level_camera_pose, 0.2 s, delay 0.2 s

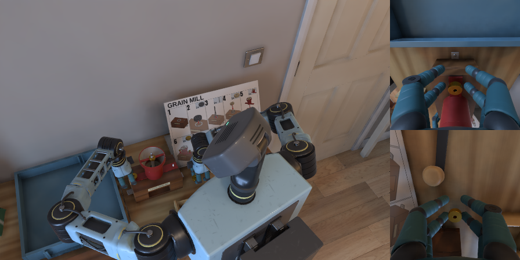R 39 1245 779, 0 100 0, 36 0 -93, 19, tips 19 -18 131, 19 18 132, -19 19 132, -19 -19 132. L -240 1170 719, 13 99 5, -36 0 93, 36, tips 18 26 131, 19 -26 131, -19 -26 131, -19 26 131. Base. Camera 1274, 1 77 64, 100 -2 0
R510811445500600500536500407019t500500500i500500500m500500500r500500500 L440792430513599505464500593036t500500500i500500500m500500500r500500500 B500500500

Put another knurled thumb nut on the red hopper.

R503792446499600500559500419018i500499499m500496498r500505498
